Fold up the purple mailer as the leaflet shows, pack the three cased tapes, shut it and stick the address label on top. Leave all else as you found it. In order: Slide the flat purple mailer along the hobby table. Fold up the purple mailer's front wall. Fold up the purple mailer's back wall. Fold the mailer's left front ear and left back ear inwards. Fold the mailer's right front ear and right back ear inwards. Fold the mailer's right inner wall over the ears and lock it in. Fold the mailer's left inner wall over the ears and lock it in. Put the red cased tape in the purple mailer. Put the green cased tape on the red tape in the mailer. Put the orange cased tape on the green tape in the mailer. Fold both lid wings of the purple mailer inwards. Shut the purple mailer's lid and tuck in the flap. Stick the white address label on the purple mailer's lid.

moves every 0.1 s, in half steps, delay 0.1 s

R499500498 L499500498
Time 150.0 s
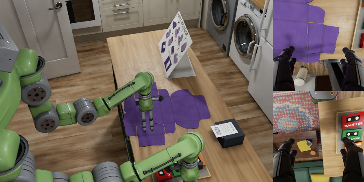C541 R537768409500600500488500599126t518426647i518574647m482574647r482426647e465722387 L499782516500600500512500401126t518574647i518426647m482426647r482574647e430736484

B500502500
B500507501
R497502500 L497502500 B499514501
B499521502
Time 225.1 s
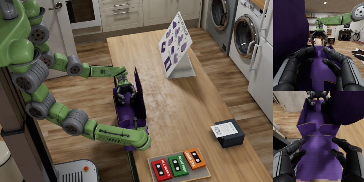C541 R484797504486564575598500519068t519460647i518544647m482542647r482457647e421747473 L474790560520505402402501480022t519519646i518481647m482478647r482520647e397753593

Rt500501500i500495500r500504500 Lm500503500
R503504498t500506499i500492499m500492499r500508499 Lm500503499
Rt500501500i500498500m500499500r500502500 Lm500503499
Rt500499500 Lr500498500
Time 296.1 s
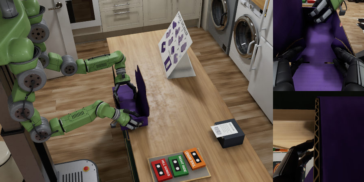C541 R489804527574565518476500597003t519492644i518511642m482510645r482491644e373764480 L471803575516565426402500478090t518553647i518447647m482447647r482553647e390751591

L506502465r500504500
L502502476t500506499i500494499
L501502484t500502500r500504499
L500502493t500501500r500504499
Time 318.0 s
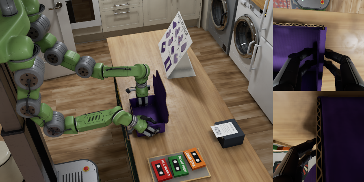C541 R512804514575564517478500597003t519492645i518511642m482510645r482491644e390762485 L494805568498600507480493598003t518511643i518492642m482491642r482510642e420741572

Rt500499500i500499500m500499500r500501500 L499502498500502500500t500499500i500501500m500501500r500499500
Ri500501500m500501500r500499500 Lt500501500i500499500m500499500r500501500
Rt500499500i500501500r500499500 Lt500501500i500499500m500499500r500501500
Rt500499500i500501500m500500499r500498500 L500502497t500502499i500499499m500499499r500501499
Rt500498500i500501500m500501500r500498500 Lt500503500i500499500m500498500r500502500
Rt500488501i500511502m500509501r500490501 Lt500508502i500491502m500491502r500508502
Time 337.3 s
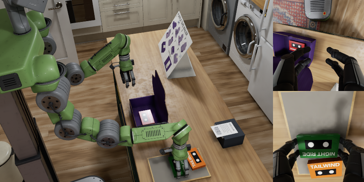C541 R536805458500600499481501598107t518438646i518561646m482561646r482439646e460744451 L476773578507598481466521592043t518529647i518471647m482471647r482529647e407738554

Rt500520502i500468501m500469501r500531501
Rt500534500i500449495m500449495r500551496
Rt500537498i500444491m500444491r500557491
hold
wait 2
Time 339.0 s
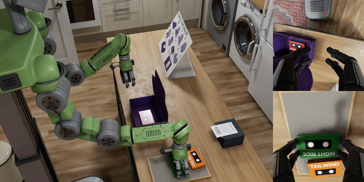C541 R536804459500600499481501598102t518441647i518559647m482559647r482441646e460743451 L476773578507598481466521592043t518529647i518471647m482471647r482529647e407738554

R492424506
R478428524
R462442543
R447466560
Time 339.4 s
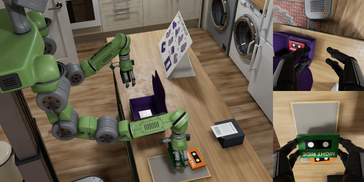C541 R533789462501600499481501598102t518441647i518559647m482559647r482441646e458738452 L476773578507598481466520592043t518529647i518471647m482471647r482529647e407738554

R440486570
R437498575
R439500579
R443502581
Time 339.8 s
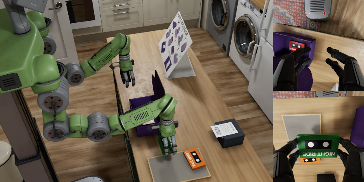C541 R519783479501600499481501598102t518441647i518559647m482559647r482441646e446738458 L476773578507598481466521592043t518529647i518471647m482471647r482529647e407738554

R449502586501498502500
R457504590e486494535
R464506592e497494540
R471506594e508488547
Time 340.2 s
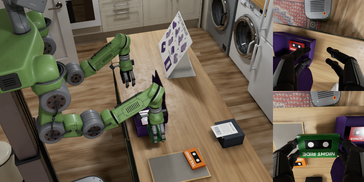C541 R509784498501600499480501598102t518441647i518559647m482559647r482441646e442737463 L476773578507598481466520592043t518529647i518471647m482471647r482529647e407738554

R476504598e514484552
R478506597e516484558
R479506596503500500500e520484563
R479506596e521484567 Le500498513
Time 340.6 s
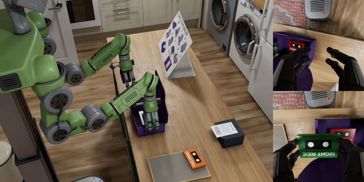C541 R504785520500600499480502598102t518441647i518559647m482559647r482441646e445735472 L476773578507598481466520592043t518529647i518471647m482471647r482529647e407738554

R480506593
R484504575
R488502551
R494502525
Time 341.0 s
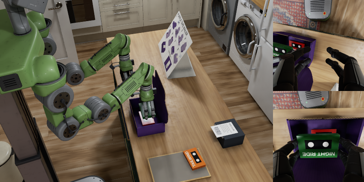C541 R501785537500600499480501598102t518441647i518559647m482559647r482441646e447733480 L476773578507598481466521592043t518529647i518471647m482471647r482529647e407738554

hold
hold
R499500496
R498504497
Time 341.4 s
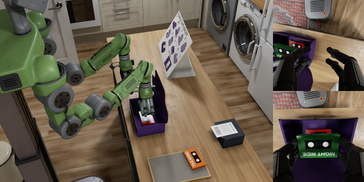C541 R500786541500600499480501598102t518441647i518559647m482559647r482441646e447733481 L476773578507598481466521592043t518529647i518471647m482471647r482529647e407738554

R498520497
R499536496
R499550496
R501556494
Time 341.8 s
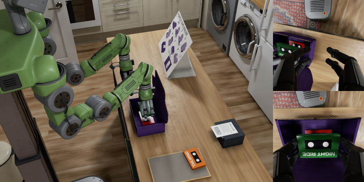C541 R500789541500600500480500598102t518441647i518559647m482559647r482441646e447734481 L476773578507598481466521592043t518529647i518471647m482471647r482529647e407738554

R499552496
R499540496
R498530497
R498522497t500527501i500457497m500457497r500543497
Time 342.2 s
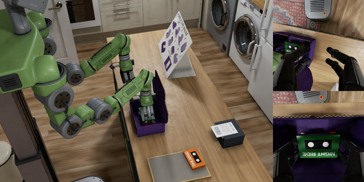C541 R500800541500600499480501598102t518441647i518559647m482559647r482441646e447738481 L476773578507598481466520592043t518529647i518471647m482471647r482529647e407738554

Rt500509501i500485501m500485501r500515501
R499504496t500499500i500501500m500501500r500499500
Rt500499500i500501500m500501500r500499500
Rt500499500i500502500m500502500r500499500
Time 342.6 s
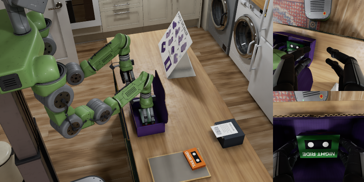C541 R500803541500600500480501598105t518439647i518560646m482560647r482439646e447739481 L476773578507598481466521592043t518529647i518471647m482471647r482529647e407738554

Rt500499500i500501500m500502500r500499500
Rt500495500i500505501m500505501r500495501
Rt500492499i500508500m500508500r500491500
Rt500494500i500506500m500505500r500494500
Rt500498500r500498500
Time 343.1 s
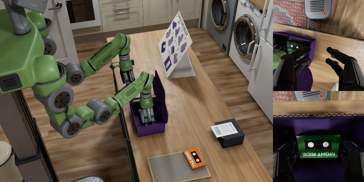C541 R500803541500600500480500598120t518432646i518568647m482568647r482431646e447739481 L476773578507598481466521592043t518529647i518471647m482471647r482529647e407738554

hold
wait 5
R496498495
hold
hold
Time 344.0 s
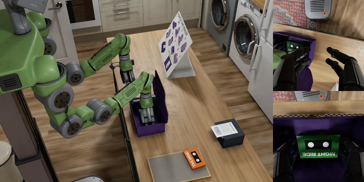C541 R500803541500600500480500598122t518431647i518569647m482569647r482431647e447739481 L476773578507598481466521592043t518529647i518471647m482471647r482529647e407738554

R498502494
hold
R499498496e504480522
R499478496
R498452494t500499500i500501500m500501500r500499500
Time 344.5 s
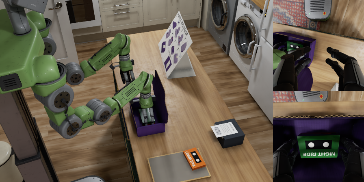C541 R500802541500600500480500598122t518431647i518569647m482569647r482431647e447737481 L476773578507598481466521592043t518529647i518471647m482471647r482529647e407738554

R499430488
R501420482501500502500m500501500
R508440454
R517468422m500501500
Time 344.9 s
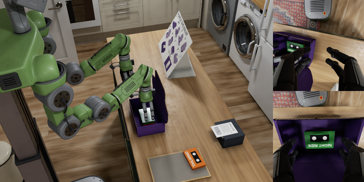C541 R500786538501600501480499598124t518430647i518570646m482570647r482430646e446732478 L476773578507598481466521592043t518529647i518471647m482471647r482529647e407738554

R521488402
R524496392
R524502389
R524502389
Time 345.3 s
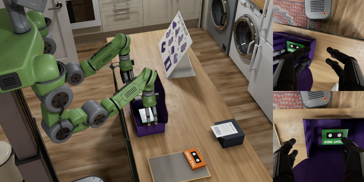C541 R505783518500600501480499598124t518430647i518570646m482571647r482430646e443734467 L476773578507598481466521592043t518529647i518471647m482471647r482529647e407738554

R524502389
R527500390t500499500i500501500r500499500
R538502394
R552504403498498501500
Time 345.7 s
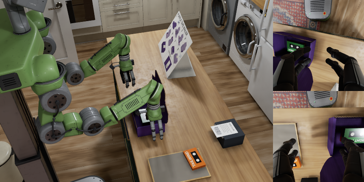C541 R510783497500600501480499598125t518430647i518570646m482571647r482429646e442735461 L476773578507598481466521592043t518529647i518471647m482471647r482529647e407738554

R569506418497496500500
R585508433499494498500
R596508448499492498500
R602510456499490498500
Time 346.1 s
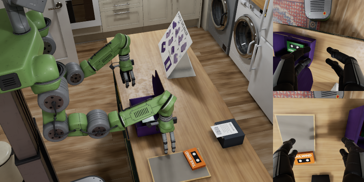C541 R524784480499600501477499597126t518429647i518571646m482571647r482428646e452734458 L476773578507598481466521592043t518529647i518471647m482471647r482529647e407738554

R604510462499490498500
R601510464498490497500
R590524467499492496500
R572542473499494496500
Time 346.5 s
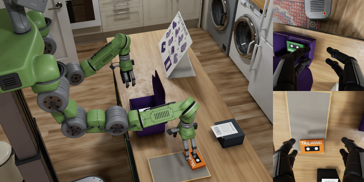C541 R546786471498600500470499595126t518429647i518571646m482571647r482428646e472729456 L476773578507598481466521592043t518529647i518471647m482471647r482529647e407738554

R542552483
R519552496
R506536501
R503514500
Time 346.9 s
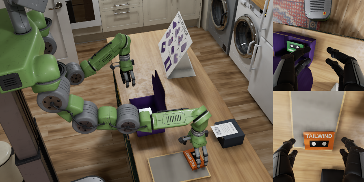C541 R556795467499600500468499595126t518429647i518571646m482571647r482428646e481727455 L476773578507598481466520592043t518529647i518471647m482471647r482529647e407738554

hold
hold
hold
hold
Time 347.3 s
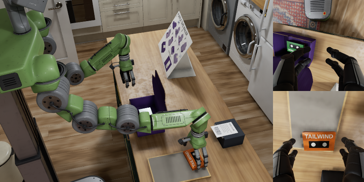C541 R556797467500600500468500595126t518429647i518571646m482571647r482428646e481727456 L476773578507598481466521592043t518529647i518471647m482471647r482529647e407738554

R502504499
R503504500
R504504499
hold
hold
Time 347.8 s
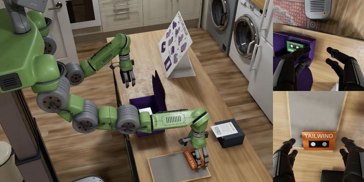C541 R557797468500600500468500595126t518429647i518571646m482571647r482428646e482727456 L476773578507598481466521592043t518529647i518471647m482471647r482529647e407738554

hold
R499514498t500501500i500499500m500499500r500502500
R497526500502502499500t500503500i500497500m500498500r500503500
R498530501t500507502i500490503m500490503r500510503
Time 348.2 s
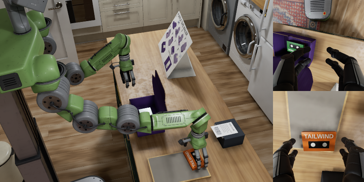C541 R556799468500600500468500595125t518430647i518570646m482570647r482430646e481727456 L476773578507598481466521592043t518529647i518471647m482471647r482529647e407738554

R500528500t500502500i500498500m500498500r500502500
R502528499t500504501i500493502m500493502r500508502
R503522498t500511502i500483503m500483503r500518503
R502514499t500501500i500498500m500499500r500502500
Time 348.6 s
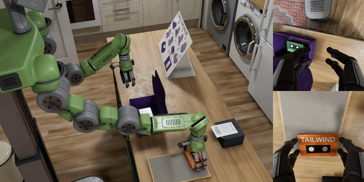C541 R556805468500600500468500595108t518437648i518561649m482561649r482439649e482729456 L476773578507598481466521592043t518529647i518471647m482471647r482529647e407738554

Rt500495499i500507498m500507498r500493498
Rt500493498i500509497m500509497r500492497
Rt500500499i500503498m500503498r500495498
Rt500507499i500497499m500497499r500499499
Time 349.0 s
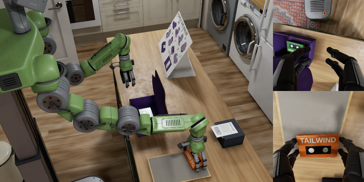C541 R556805468500600500468500595118t518433647i518567647m482567647r482433647e482729456 L476773578507598481466521592043t518529647i518471647m482471647r482529647e407738554

Rt500508500i500495500m500495500
Ri500494500m500495500
Ri500494500m500495500
Rt500496500i500499500m500495500
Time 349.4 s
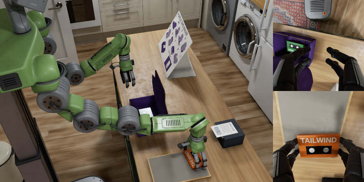C541 R556805468501600500468500595106t518439647i518561646m482562646r482433646e482729456 L476773578507598481466521592043t518529647i518471647m482471647r482529647e407738554

Rt500510502i500482502m500482502r500521503
Rt500527502i500462500m500463500r500542502
Rt500540498i500446493m500449494r500556495
hold
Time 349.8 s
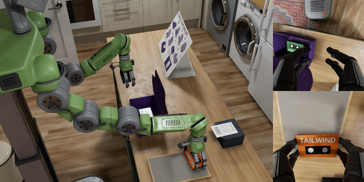C541 R556805468501600500469500595102t518440647i518558647m482558647r482439648e482729456 L476773578507598481466521592043t518529647i518471647m482471647r482529647e407738554

Rt500538498
Rt500537498
hold
R500500497
R502478496e492502516
R500452497e489494516
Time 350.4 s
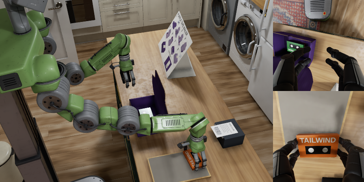C541 R556804468500600500468500595102t518440647i518558647m482558647r482439648e481729456 L476773578507598481466521592043t518529647i518471647m482471647r482529647e407738554

R496430501e485492516
R484420505501502502500
R457430512501504502500
R428450521501506502500
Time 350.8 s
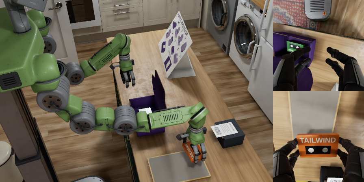C541 R553789469501600501470500595102t518440647i518558647m482558647r482439648e478729456 L476773578507598481466520592043t518529647i518471647m482471647r482529647e407738554

R409474529500506503500
R401490532500506503500
R396498535500508503500
R400500540501508504500
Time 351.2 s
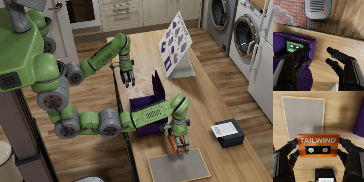C541 R531783477502600500475501597102t518440647i518558647m482558647r482440648e456735458 L476773578507598481466521592043t518529647i518471647m482471647r482529647e407737554

R407502553502506503500
R418504567502506503500
R433504581
R449506591500502503500
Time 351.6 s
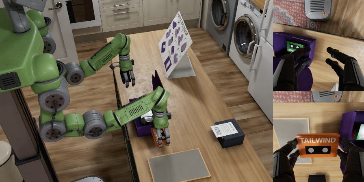C541 R513783492501600500479500598102t518440647i518558647m482558647r482440648e443736460 L476773578507598481466520592043t518529647i518471647m482471647r482529647e407738554

R461508602
R471506604
R474506605
R473506603
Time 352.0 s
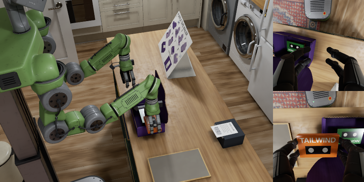C541 R507784512501600499480501598102t518440647i518558647m482558647r482440648e443735465 L476773578507598481466520592043t518529647i518471647m482471647r482529647e407738554

R473504603e519486568
R475502599503500500500e519484571
R478504584e515484566 Le500500513
R483502560
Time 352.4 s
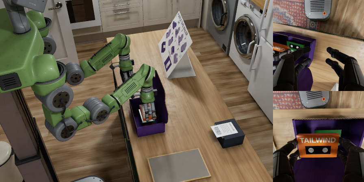C541 R501785534500600499480501598102t518440647i518558647m482558647r482440648e446733476 L476773578507598481466520592043t518529647i518471647m482471647r482529647e407738554

R490502530
hold
hold
Rm500449493r500552495
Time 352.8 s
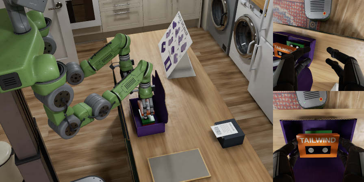C541 R500785541500600500480500598102t518440647i518558647m482558647r482440648e447731481 L476773578507598481466520592043t518529647i518471647m482471647r482529647e407738554

hold
hold
R498500497
R496500495
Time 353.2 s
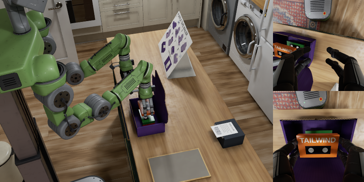C541 R500785541500600500480500598102t518440647i518558647m482558647r482439648e447731481 L476773578507598481466521592043t518529647i518471647m482471647r482529647e407738554

hold
hold
hold
R499522496
R499542496
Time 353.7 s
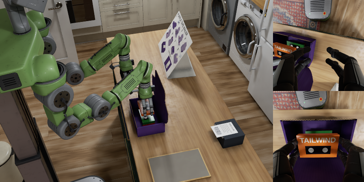C541 R499785540500600500480500598102t518440647i518558647m482558647r482439648e447731481 L476773578507598481466521592043t518529647i518471647m482471647r482529647e407738554

R498550497
R498548497
R498538497
R499528496t500527501i500459497m500460498r500540499
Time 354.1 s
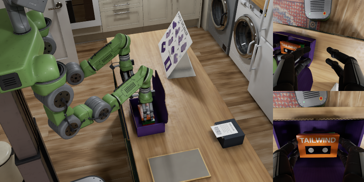C541 R499795540500600500480500598102t518440647i518558647m482558647r482439648e447736481 L476773578507598481466521592043t518529647i518471647m482471647r482529647e407738554

Rt500510501i500486501m500486501r500513501
R498504494t500499500i500501500m500501500r500499500
Rt500499500i500501500m500501500r500499500
Rt500499500i500502500m500502500r500499500
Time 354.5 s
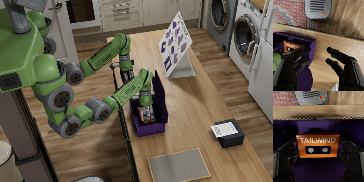C541 R499798540500600500480500598105t518438647i518559647m482559647r482438647e446737480 L476773578507598481466521592043t518529647i518471647m482471647r482529647e407738554

Rt500499500r500498500
Rt500494500i500505501m500506501r500494501
Rt500492499i500508500m500508500r500491500
Rt500495500r500494500
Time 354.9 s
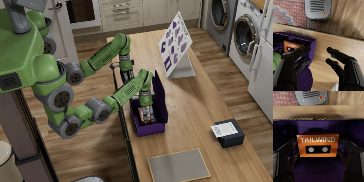C541 R499798540500600500480500598111t518435647i518562647m482562647r482434647e446737480 L476773578507598481466521592043t518529647i518471647m482471647r482529647e407738554

Rr500499499
Rt500501500r500502499
hold
Rr500501500
hold
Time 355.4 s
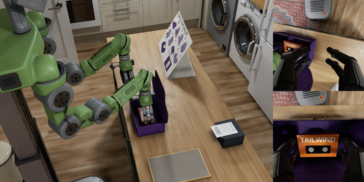C541 R499798540500600500480500598122t518431647i518569647m482568647r482431647e446737480 L476773578507598481466521592043t518529647i518471647m482471647r482529647e407738554

hold
R500484497
R500464497t500502500i500499500m500499500r500502500
R497446492500502500500t500505501i500493502m500493502r500507502
R491438484t500502500i500498500m500498500r500501500
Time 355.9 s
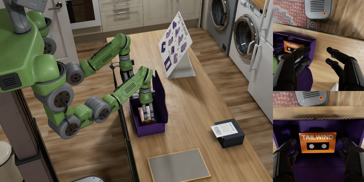C541 R499790540500600500480500598118t518433647i518567647m482567647r482433647e446734480 L476773578507598481466521592043t518529647i518471647m482471647r482529647e407738554

R476444465t500504499i500496499m500497499r500503499
R459458446t500505500i500496499m500496499r500504499
R451470434t500510500i500490499m500490499r500510499
R452478433t500509500i500488500m500489500r500511500
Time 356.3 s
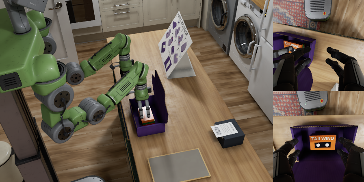C541 R493781533501600501480499598108t518438647i518562647m482562647r482438647e441732475 L476773578507598481466521592043t518529647i518471647m482471647r482529647e407738554

R461486444t500508500i500488500m500488500r500511500
R472492459t500506500i500495500m500495500r500505500
R485498476t500505500i500496500m500495500r500504500
Rt500499500i500495500m500495500r500505500
